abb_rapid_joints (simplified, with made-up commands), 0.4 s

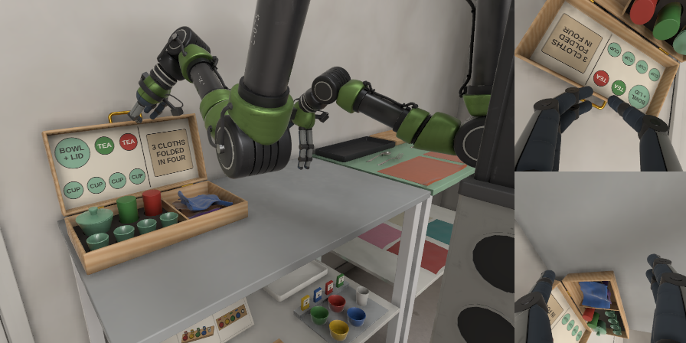R joints -16 -14 126 -20 -59 -149, 481 -142 1037, 30 8 -95, -94 19 -28, 126, tips 0 -75 145, 12 74 147, -12 74 147. L joints -10 17 106 -41 -95 -53, 686 202 1156, 79 -1 -61, -24 91 -32, 21, tips 0 19 145, 12 -19 147, -12 -18 146. Torso joints 768. Base. Camera -186 505 1290, 75 -58 -32, -62 -79 -1
T_ROB_R: MoveAbsJ [-15.7,-14.2,126.2,-19.6,-58.5,-149.3], v10, fine, tool0;
T_ROB_R: g_MoveTo 126.1;
T_ROB_R: Set_thumb [0.0,-75.0,145.1];
T_ROB_R: Set_index [11.5,73.8,146.8];
T_ROB_R: Set_middle [-11.5,74.0,146.5];
T_ROB_L: MoveAbsJ [-10.4,16.8,106.2,-41.0,-95.1,-53.0], v10, fine, tool0;
T_ROB_L: g_MoveTo 20.8;
T_ROB_L: Set_thumb [0.0,19.4,145.5];
T_ROB_L: Set_index [11.5,-18.7,146.6];
T_ROB_L: Set_middle [-11.5,-18.5,146.3];
Set_torso [767.8];
Set_base [0.0,0.0,0.0];

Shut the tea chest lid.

T_ROB_R: MoveAbsJ [-13.2,-16.3,128.9,-18.3,-59.5,-151.3], v60, fine, tool0;
T_ROB_R: Set_thumb [0.0,-75.0,145.0];
T_ROB_R: Set_index [11.5,74.4,146.1];
T_ROB_R: Set_middle [-11.5,73.6,146.1];
T_ROB_L: MoveAbsJ [-7.6,21.7,103.0,-31.6,-101.2,-37.7], v100, fine, tool0;
T_ROB_L: g_MoveTo 20.5;
T_ROB_L: Set_thumb [0.0,19.3,145.9];
T_ROB_L: Set_index [11.5,-19.1,146.6];
T_ROB_L: Set_middle [-11.5,-18.0,146.3];
